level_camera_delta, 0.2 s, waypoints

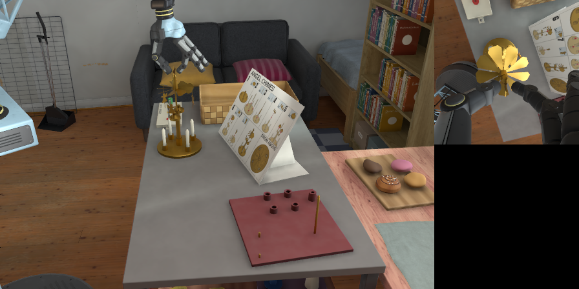R -165 474 1451, 10 100 -1, 98 -10 -18, 17, tips 0 -22 175, 30 110 169, 0 19 178, -30 108 169. Camera 798, -1 48 88, 100 2 0

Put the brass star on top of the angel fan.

R500475500500500500522t500488500i500506495m500512500r500514490
